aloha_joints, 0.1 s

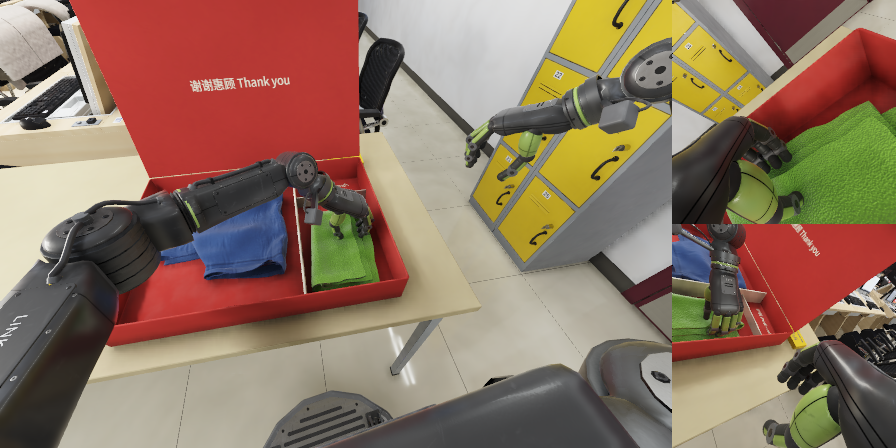R joints 67 95 -50 106 112 -66 -22, 407 -412 223, 7 6 -100, 82 56 9, 44, tips 14 18 124, 21 77 125, 4 77 125, -13 77 122, -27 79 109. L joints 80 0 -92 64 106 -52 -40, 469 -168 34, 0 -2 -100, 10 99 -2, 34, tips 15 -22 124, 21 -72 125, 4 -72 125, -12 -72 121, -27 -74 109. Torso joints 335. Base. Head -16 49. Camera 97 -25 521, 63 -18 -75, -28 -96 0
[1.403, -0.003, -1.601, 1.123, 1.843, -0.913, -0.694, 0.36, 0.015, -0.022, 0.124, 0.021, -0.072, 0.125, 0.004, -0.072, 0.125, -0.012, -0.072, 0.121, -0.027, -0.074, 0.109, 1.172, 1.652, -0.881, 1.857, 1.959, -1.154, -0.387, 0.46, 0.014, 0.018, 0.124, 0.021, 0.077, 0.125, 0.004, 0.077, 0.125, -0.013, 0.077, 0.122, -0.027, 0.079, 0.109, 0.335, 0.000, 0.000, 0.000, -0.279, 0.849]

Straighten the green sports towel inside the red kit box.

[1.396, 0.000, -1.600, 1.123, 1.841, -0.907, -0.700, 0.36, 0.015, -0.023, 0.125, 0.021, -0.072, 0.125, 0.004, -0.071, 0.125, -0.012, -0.072, 0.121, -0.027, -0.074, 0.109, 1.172, 1.651, -0.881, 1.857, 1.959, -1.154, -0.387, 0.46, 0.015, 0.017, 0.124, 0.021, 0.077, 0.125, 0.004, 0.076, 0.125, -0.012, 0.077, 0.122, -0.027, 0.079, 0.109, 0.335, 0.000, 0.000, 0.000, -0.278, 0.849]
